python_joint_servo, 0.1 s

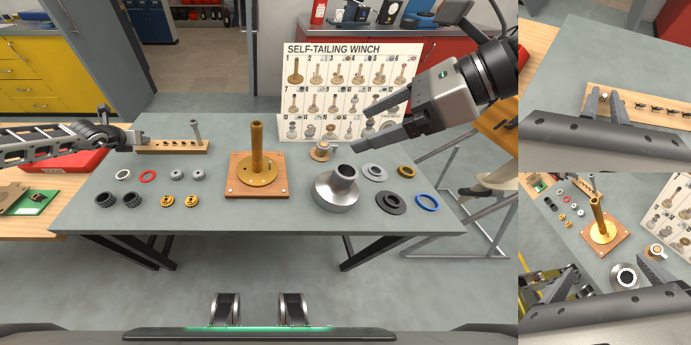R joints 116 80 -99 128 -68 61 -11, 383 -195 282, 33 55 -77, 86 -51 0, 110. L joints 84 58 -114 70 -113 16 36, 628 436 52, 74 0 -67, -1 -100 0, 20. Torso joints 381. Base. Head 0 50. Camera 117 0 469, 64 0 -77, 0 -100 0
right.servo_j([2.029, 1.389, -1.721, 2.233, -1.192, 1.071, -0.199])
right.gripper.move(0.110)
left.servo_j([1.461, 1.016, -1.988, 1.226, -1.966, 0.277, 0.627])
left.gripper.move(0.020)
torso.move(0.381)
base.move(0.000, 0.000, 0.000)
head.move(0.001, 0.874)

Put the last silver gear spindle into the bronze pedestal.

left.gripper.move(0.000)
